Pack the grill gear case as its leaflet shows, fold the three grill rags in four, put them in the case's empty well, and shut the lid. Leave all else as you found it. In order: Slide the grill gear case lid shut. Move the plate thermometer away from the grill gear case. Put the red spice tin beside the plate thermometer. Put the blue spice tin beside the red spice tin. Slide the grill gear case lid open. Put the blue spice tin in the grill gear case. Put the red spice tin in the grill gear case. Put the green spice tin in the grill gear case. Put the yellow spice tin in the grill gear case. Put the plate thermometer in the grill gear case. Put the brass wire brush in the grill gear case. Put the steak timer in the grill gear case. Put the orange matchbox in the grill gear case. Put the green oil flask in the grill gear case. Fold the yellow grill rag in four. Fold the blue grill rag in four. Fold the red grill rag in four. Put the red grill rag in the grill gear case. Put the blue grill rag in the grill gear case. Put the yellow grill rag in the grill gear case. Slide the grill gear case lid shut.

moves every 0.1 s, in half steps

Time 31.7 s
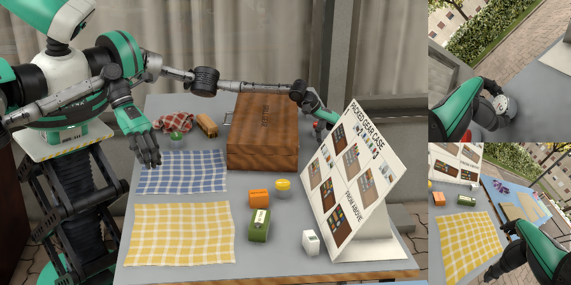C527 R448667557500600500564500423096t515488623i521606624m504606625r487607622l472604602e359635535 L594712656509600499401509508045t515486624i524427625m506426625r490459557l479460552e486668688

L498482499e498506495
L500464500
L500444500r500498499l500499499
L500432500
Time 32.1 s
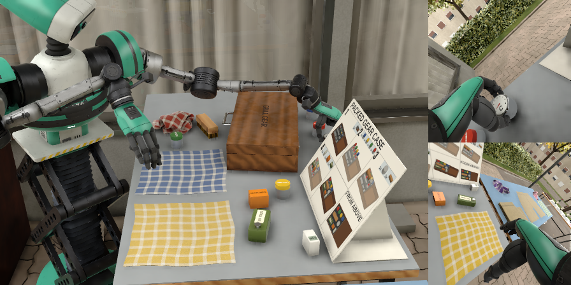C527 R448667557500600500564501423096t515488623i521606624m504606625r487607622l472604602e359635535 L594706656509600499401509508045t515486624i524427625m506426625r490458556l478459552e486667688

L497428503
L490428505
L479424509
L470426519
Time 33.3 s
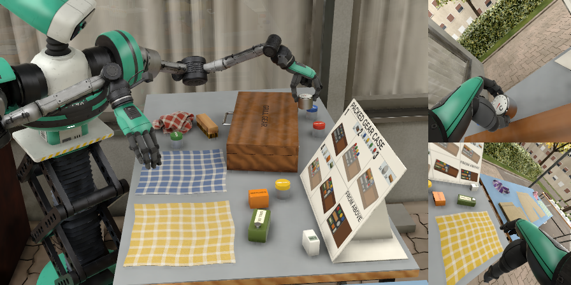C527 R448667557500600500564501423096t515488623i521606624m504606625r487607622l472604602e359635535 L573679679509600499401509495045t515486624i524427625m506427625r490457556l478458551e475667715

L439500591502482501500
L438502592502482501500
L436502592501482503500
L437500590501482503500
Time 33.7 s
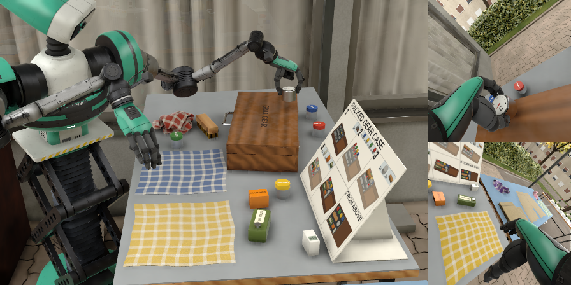C527 R448667557500600500564501423096t515488623i521606624m504606625r487607622l472604602e359635535 L560679697510600501402510483045t515486624i524427625m506427625r490457556l478458551e464679718

L438502588501482503500
L438502588501482503500
L437502590501482503500
L437500590501482503500
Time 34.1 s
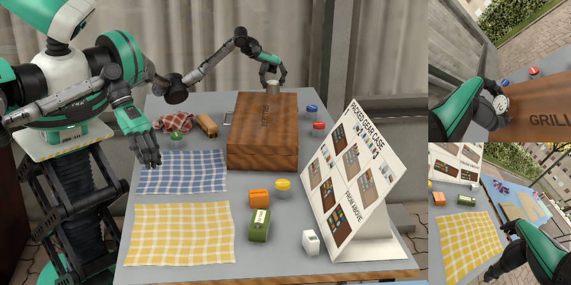C527 R448667557500600500564501423096t515488623i521606624m504606625r487607622l472604602e359635535 L547679715509600502405509471045t515486624i524427625m506427625r490457556l478458551e455686720

L437500590501482503500
L438500588502482501500e455516513
L438502588500482500500
L440502589499482502500
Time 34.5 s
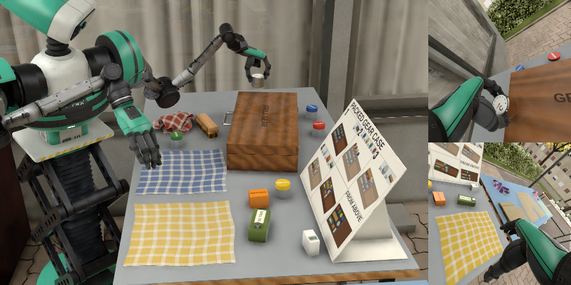C527 R448667557500600500564501423096t515488623i521606624m504606625r487607622l472604602e359635535 L535679733509600503409509460045t515486624i524427625m506427625r490457556l478458551e445690722

L442502583499484502500
L446504576502486501500
L450506571502486501500
L454512568502486501500
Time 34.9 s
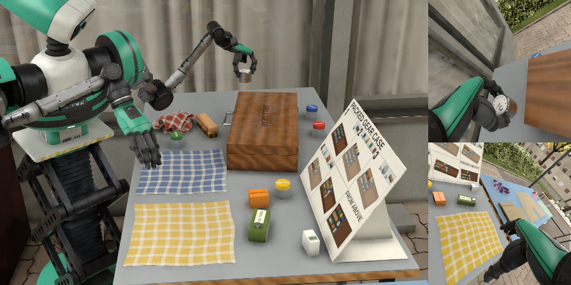C527 R448667557500600500564500423096t515488623i521606624m504606625r487607622l472604602e359635535 L524680749508600504414509450045t515486624i524427625m506427625r490457556l478458551e439692722

L454520566499488502500
L455526564500490500500
L458530563502490501500e463510501
L458536561502490501500e462510499
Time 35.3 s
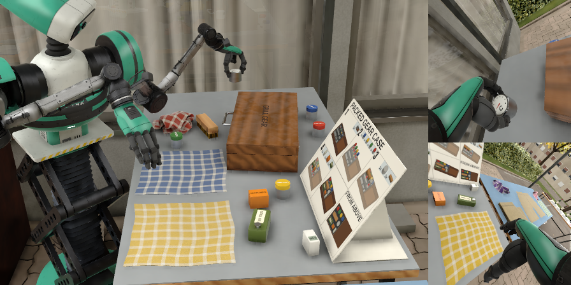C527 R448667557500600500564500423096t515488623i521606624m504606625r487607622l472604602e359635535 L515685762507600505418509444045t515486624i524427625m506427625r490457556l478458551e432694722

L458544563500490500500i498510498m500509497
L460548562500490500500
L465548555500490500500
L472544541
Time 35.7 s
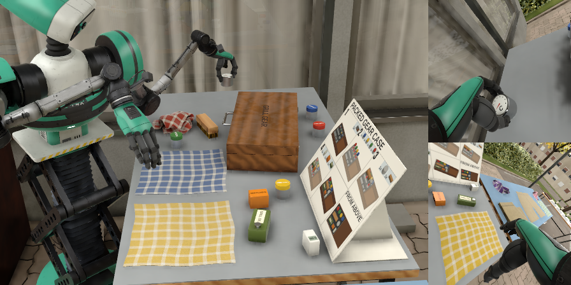C527 R448667557500600500564500423096t515488623i521606624m504606625r487607622l472604602e359635535 L507695775507600505422508438045t515486624i523427625m506427625r490457556l478458551e426697721

L480542527502496501500
L488544515
L495544507500498500500
L499542502
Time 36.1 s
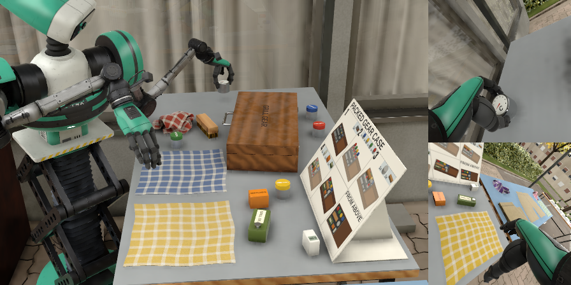C527 R448667557500600500564500423096t515488623i521606624m504606625r487607622l472604602e359635535 L504704779507600505423508436045t515486624i523427625m506427625r490457556l478458551e423699718

L500536500
L498528499
hold
hold
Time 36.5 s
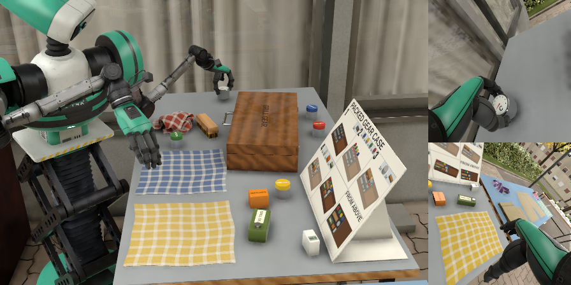C527 R448667557500600500564500423096t515488623i521606624m504606625r487607622l472604602e359635535 L504710779506600505423508436045t515486624i523427625m506427625r490457556l478458551e421700716

L500498500
hold
L500500500
L500504500
L500510500
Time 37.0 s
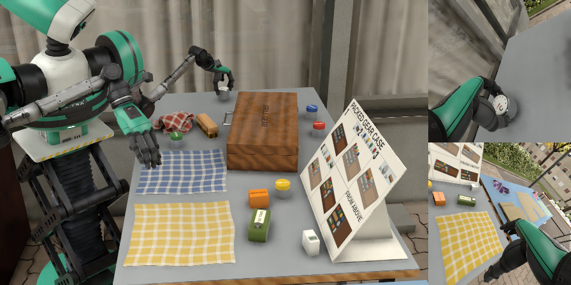C527 R448667557500600500564500423096t515488623i521606624m504606625r487607622l472604602e359635535 L504711779507600505423508436045t515486624i523427625m506427625r490457556l478458551e421701715

L502512501
L502510501
L500510500
L500510500
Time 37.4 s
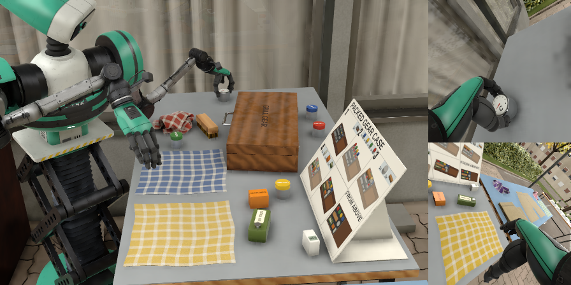C527 R448667557500600500564500423096t515488623i521606624m504606625r487607622l472604602e359635535 L504713779507600505423509436045t515486624i523427625m506427625r490457556l478458551e421701715

L500510500
L500498500
hold
hold
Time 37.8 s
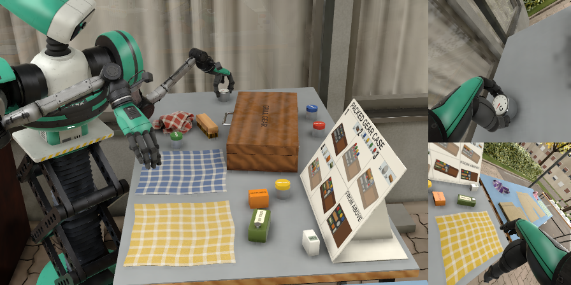C527 R448667557500600500564500423096t515488623i521606624m504606625r487607622l472604602e359635535 L504713779506600505423508436045t515486624i523427625m506427625r490457556l478458551e421701715

hold
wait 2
Lt500489499i500506499m500505498
L501500498t500498500i500501500m500501500
Lt500501500i500499500m500499500
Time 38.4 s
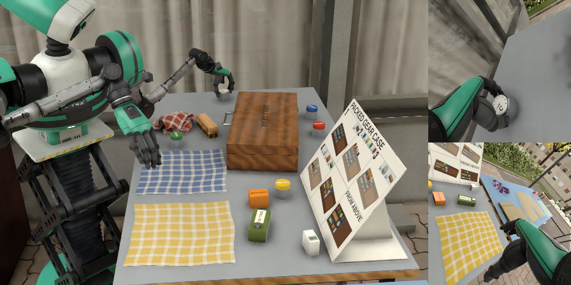C527 R448667557500600500564500423096t515488623i521606624m504606625r487607622l472604602e359635535 L504713779507600505423508436047t515488624i524426625m506426625r490457556l478458551e421701715

Lt500501500i499498500m500498500
Lt500502500i500498500m500498500
Lt500502500i500497500m500498500
Lt501507500i500491500m500491500r500502502l500501502
Li500489500m500489500r500501504
Lt500504500r500502507l501502505
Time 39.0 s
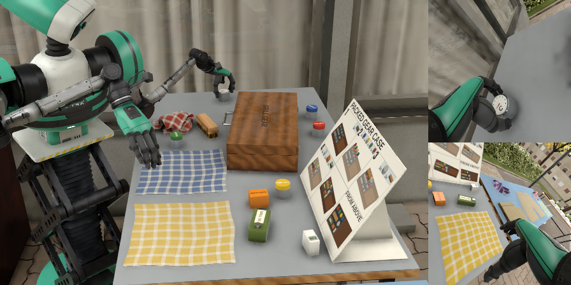C527 R448667557500600500564500423096t515488623i521606624m504606625r487607622l472604602e359635535 L504713779507600505423508436062t515494624i523417625m506417625r490458558l478459552e421701715

Ll501501503
Lt500499500r500500504l501502504
Lr500500502l501502503
Lr500500502
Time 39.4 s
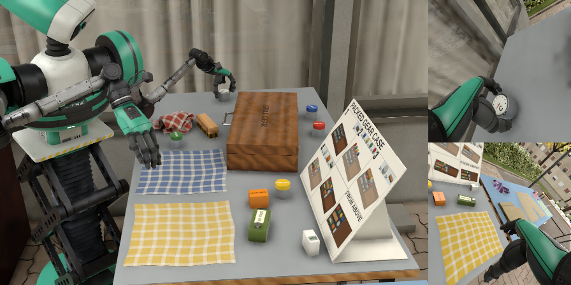C527 R448667557500600500564500423096t515488623i521606624m504606625r487607622l472604602e359635535 L504713779507600505423508436066t515494624i523413625m506413625r490459563l479461557e421701715

Lr500500502l500500502
Lr500500502
Lr500501501
Lr500501501
Ll500500501
hold
L499500502
hold
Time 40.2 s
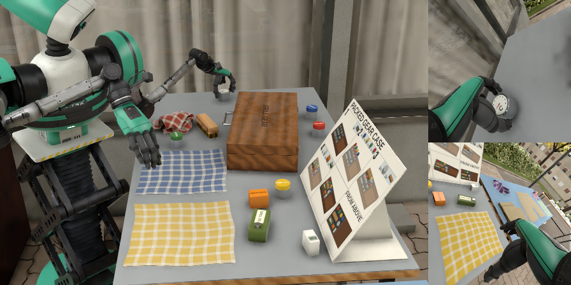C527 R448667557500600500564500423096t515488623i521606624m504606625r487607622l472604602e359635535 L504713779507600505423508436066t515494624i523413625m506413625r490460566l478461560e421701715

hold
hold
L500484500
L500468500
L500452500
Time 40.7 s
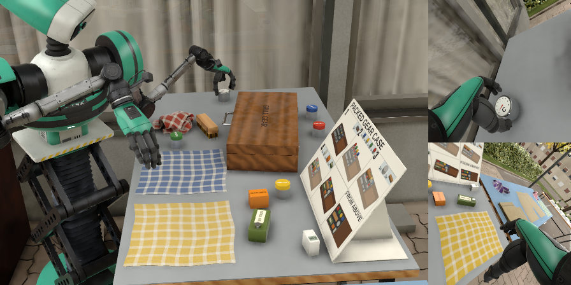C527 R448667557500600500564500423096t515488623i521606624m504606625r487607622l472604602e359635535 L504709779507600505423509436066t515494624i523413625m506413625r490460566l478461560e422700716

L501446496
L512444485500504500500
L524450470500506500500
L541454451500508500500
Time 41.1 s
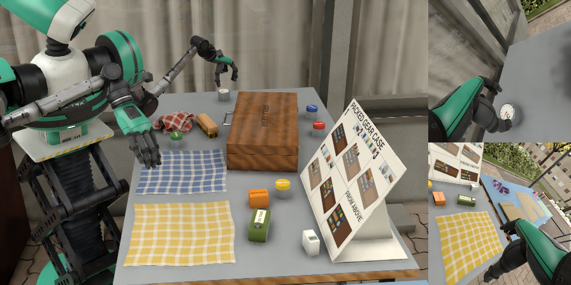C527 R448667557500600500564500423096t515488623i521606624m504606625r487607622l472604602e359635535 L507698775507600505422509438066t515494624i523413625m506413625r490460566l478461560e425698719

L553458436500510500500
L560458428500514500500
L560458428500514500500
L557462432500514500500
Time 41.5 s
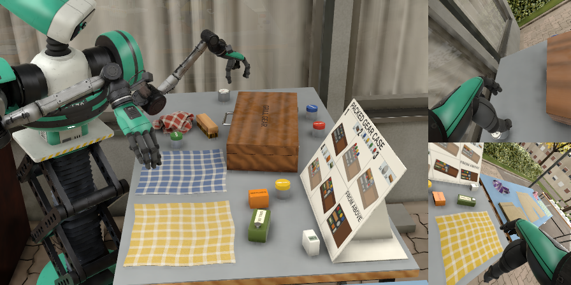C527 R448667557500600500564500423096t515488623i521606624m504606625r487607622l472604602e359635535 L520690761507600505417509446066t515494624i523413625m506413625r490460566l478461560e432696720

L554466435500512500500
L552472438500512500500
L554478441500512500500
L554484441500512500500
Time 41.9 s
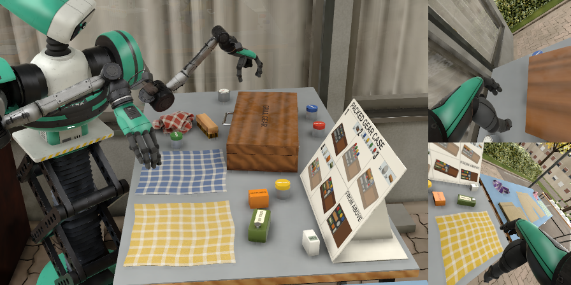C527 R448667557500600500564500423096t515488623i521606624m504606625r487607622l472604602e359635535 L531684748508600505412509453066t515494624i523413625m506413625r490460566l478461560e441692721

L554488439498514499500
L557492438498514499500
L558496436500516500500e532482499
L563500432500516500500e534480500
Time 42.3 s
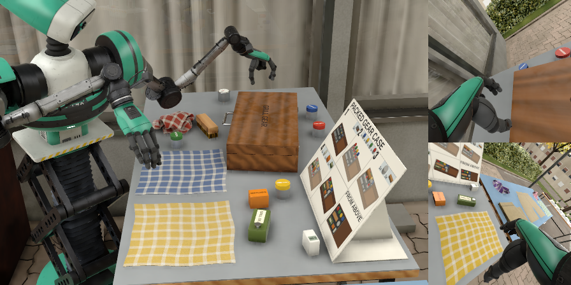C527 R448667557500600500564500423096t515488623i521606624m504606625r487607622l472604602e359635535 L542683735508600504408508463066t515494624i523413625m506413625r490460566l478461560e448689721

L567502429499518497500
L571502424499518497500
L573500423501518498500
L573500423500518500500
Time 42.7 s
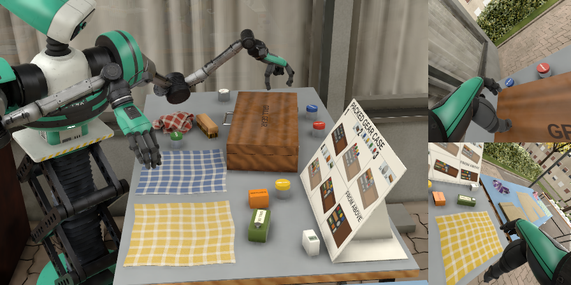C527 R448667557500600500564500423096t515488623i521606624m504606625r487607622l472604602e359635535 L557684719508600503404509475066t515494624i523413625m506413625r490460566l478461560e457684719

L573502423498518499500
L573500423499520497500
L571500422499520497500e547456488
L571500424499518497500e547450488
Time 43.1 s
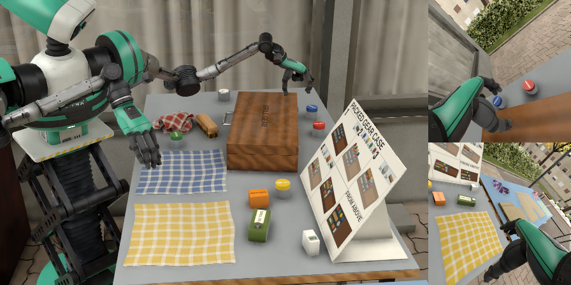C527 R448667557500600500564500423096t515488623i521606624m504606625r487607622l472604602e359635535 L572684703508600502401508488066t515494624i523413625m506413625r490460566l478461560e468676716

L567502427499516497500
L562512435499516497500
L556522446499512497500
L546536462498508499500
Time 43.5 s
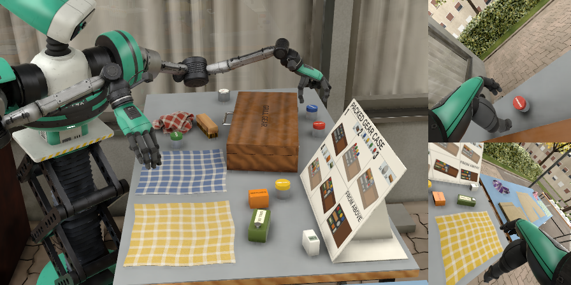C527 R448667557500600500564500423096t515488623i521606624m504606625r487607622l472604602e359635535 L584687691508600501400508497066t515494624i523413625m506413625r490460566l478461560e477666712

L535548474
L527558484499502497500
L521562489t500499500
L514556492
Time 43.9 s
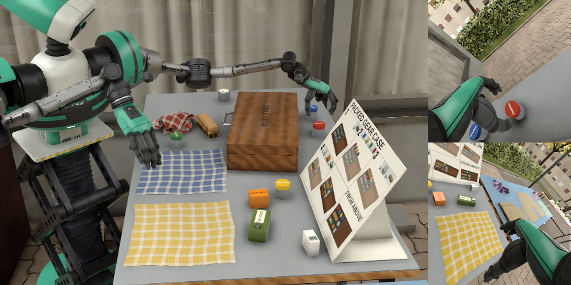C527 R448667557500600500564500423096t515488623i521606624m504606625r487607622l472604602e359635535 L590699688508600501400508499066t515494624i523413625m506413625r490460566l478461560e480666707

L506550496
L501546498t500499500i500501500m500501500
L500546500i501500500m500500501
L499540502t500494500i500502500m500502500r500500499l501500499
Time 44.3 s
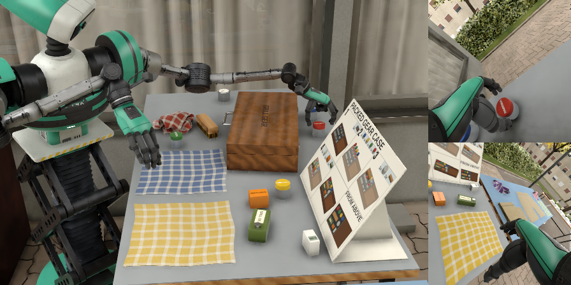C527 R448667557500600500564500423096t515488623i521606624m504606625r487607622l472604602e359635535 L590708688509600501400509498065t515493624i524413625m506413625r490460566l478461560e479670705

L500530500t500499500m500501500r500499500l501500500
L498518499r500499500
Lr500500501
hold
hold
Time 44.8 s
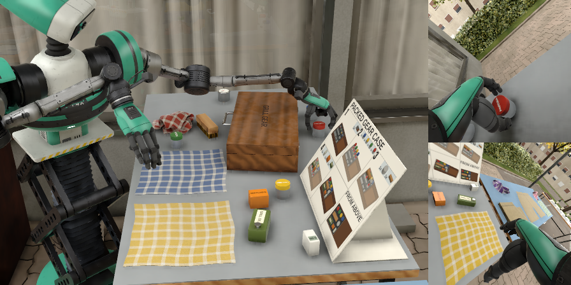C527 R448667557500600500564500423096t515488623i521606624m504606625r487607622l472604602e359635535 L590712687509600501400509499062t515492624i524415625m506415625r490460567l479461560e479671705

Lt500494500i500505500m500505500
hold
Li500505500m500505500
Lt500496500i500505500m500505500
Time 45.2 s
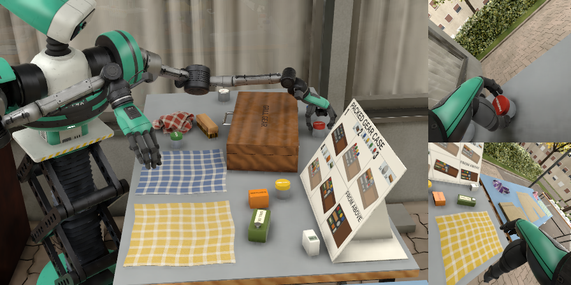C527 R448667557500600500564500423096t515488623i521606624m504606625r487607622l472604602e359635535 L590712687509600501400509499052t515486624i524420625m506420625r490460567l479461560e479671705

Lt500496500i500505500m500505500
Lt500496500i500505500m500505500
Lt500496500i500505500m500505500
Lt500496500i500505500m500505500
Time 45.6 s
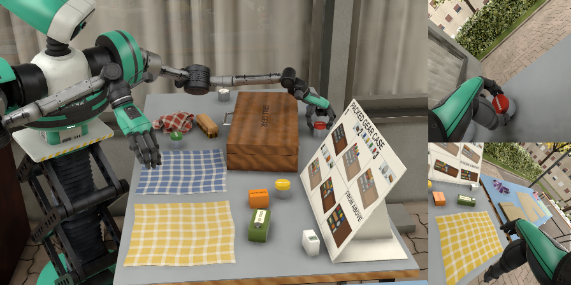C527 R448667557500600500564500423096t515488623i521606624m504606625r487607622l472604602e359635535 L590712687509600501400509499042t515482624i524426625m506426625r490460567l479461560e479671705

Lt500496500i500505500m500505500
Lt499500500i500501500m500501500
Lt500493499i500503499m500502499r500500498l500499499
Lt501486497i499505498m500505498r500500497l500500497
Lt502482496i499508498m500507497
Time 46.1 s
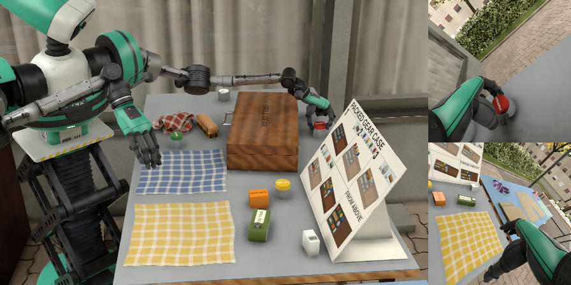C527 R448667557500600500564500423096t515488623i521606624m504606625r487607622l472604602e359635535 L590712687509600501400509498039t515481624i524428625m506427625r490460565l479461559e479671705

Lm500507498r500500497l501500497
Lt501483497i499509499m500509498r500500497l501499497
Lr500500497
Lt501484497r500500497l500500498
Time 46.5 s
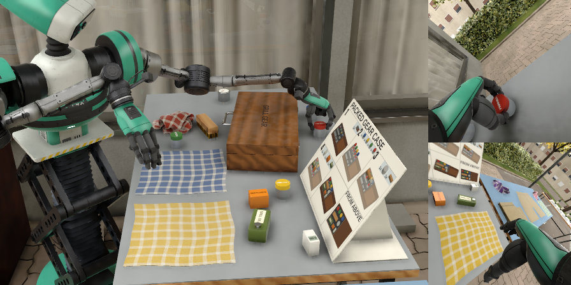C527 R448667557500600500564500423096t515488623i521606624m504606625r487607622l472604602e359635535 L590712687509600501400509498037t515480624i524428625m506428625r490460561l479460555e479671705

Lr500500497l500500498
hold
L500490500r500499497l500499498
L500478500
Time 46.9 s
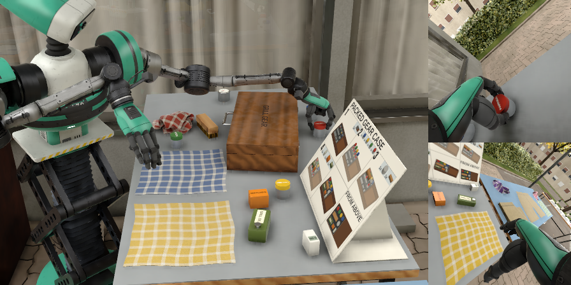C527 R448667557500600500564500423096t515488623i521606624m504606625r487607622l472604602e359635535 L590711687509600501400509499037t515480624i524428625m506428625r491460558l479460553e479671705

L500458500
L500444500
L499434502r499499499l500499499
L497430503
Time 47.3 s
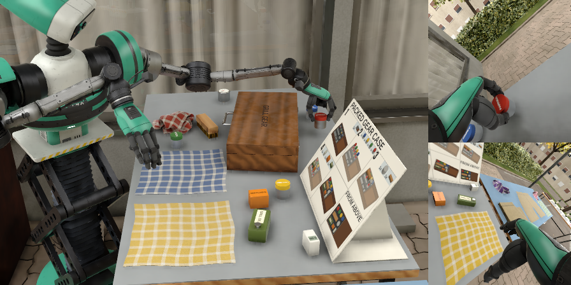C527 R448667557500600500564500423096t515488623i521606624m504606625r487607622l472604602e359635535 L590701688509600501400509498037t515480624i524428625m506428625r490459557l479459552e480668706

L490428509
L481428517
L469432527r500498499
L462440535500498500500
